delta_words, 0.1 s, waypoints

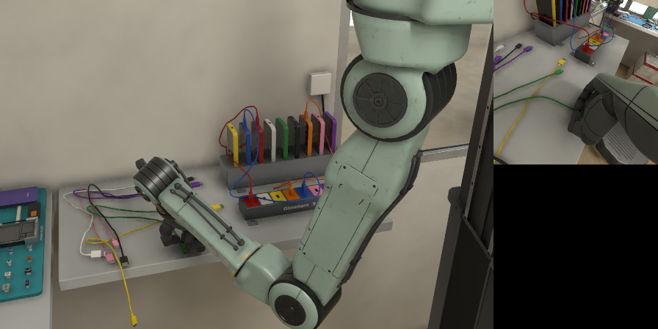R -158 758 1043, -36 91 20, 86 25 45, 0, tips 23 45 127, 25 68 129, 8 53 83, -14 50 73. Camera 1612, 0 47 88, 100 1 0

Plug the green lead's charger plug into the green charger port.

R up 9 tipaway 0 open 7t499492501i498508501m500500506r500499506
